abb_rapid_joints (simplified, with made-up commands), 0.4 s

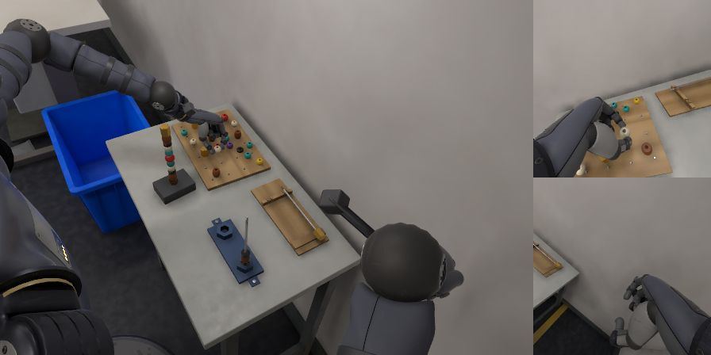R joints 132 82 -106 113 -94 79 -148, 478 -391 385, 0 0 -100, 100 0 0, 21, tips 16 22 106, 17 73 107, 6 44 74, -10 40 66, -22 39 59. L joints 88 58 -117 94 65 -22 63, 595 258 87, 0 -37 -93, -100 -1 0, 7, tips 15 -31 124, 15 -64 125, 7 -44 69, -10 -40 61, -21 -40 55. Torso joints 725. Base. Camera 143 -465 895, 45 50 -74, 78 -62 6
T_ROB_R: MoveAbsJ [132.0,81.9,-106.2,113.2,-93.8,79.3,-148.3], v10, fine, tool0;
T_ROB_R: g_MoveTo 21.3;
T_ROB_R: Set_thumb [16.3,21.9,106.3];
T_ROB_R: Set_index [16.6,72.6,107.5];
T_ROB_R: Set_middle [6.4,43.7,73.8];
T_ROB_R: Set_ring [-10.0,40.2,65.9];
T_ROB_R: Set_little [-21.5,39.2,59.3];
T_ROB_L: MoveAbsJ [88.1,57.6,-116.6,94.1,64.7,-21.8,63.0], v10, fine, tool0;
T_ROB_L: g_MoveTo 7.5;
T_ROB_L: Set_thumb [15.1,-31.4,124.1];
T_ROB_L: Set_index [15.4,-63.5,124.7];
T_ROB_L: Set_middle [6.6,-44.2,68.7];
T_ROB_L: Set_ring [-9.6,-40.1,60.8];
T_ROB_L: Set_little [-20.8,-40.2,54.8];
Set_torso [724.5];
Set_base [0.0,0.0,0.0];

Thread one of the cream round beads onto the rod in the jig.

T_ROB_R: MoveAbsJ [131.9,82.1,-106.3,113.6,-93.9,79.1,-148.2], v10, fine, tool0;
T_ROB_R: g_MoveTo 21.1;
T_ROB_R: Set_thumb [16.5,22.5,106.0];
T_ROB_R: Set_index [17.2,72.7,107.4];
T_ROB_R: Set_middle [6.5,43.6,73.3];
T_ROB_R: Set_ring [-10.1,40.3,65.4];
T_ROB_R: Set_little [-20.8,38.6,59.5];
T_ROB_L: MoveAbsJ [89.2,50.9,-110.5,101.2,53.5,-34.2,82.1], v300, fine, tool0;
T_ROB_L: g_MoveTo 0.0;
T_ROB_L: Set_thumb [15.5,-39.4,121.8];
T_ROB_L: Set_index [16.3,-56.5,122.7];
T_ROB_L: Set_middle [6.7,-44.3,64.2];
T_ROB_L: Set_ring [-9.6,-40.6,57.4];
T_ROB_L: Set_little [-21.0,-40.8,52.5];
Set_torso [726.4];
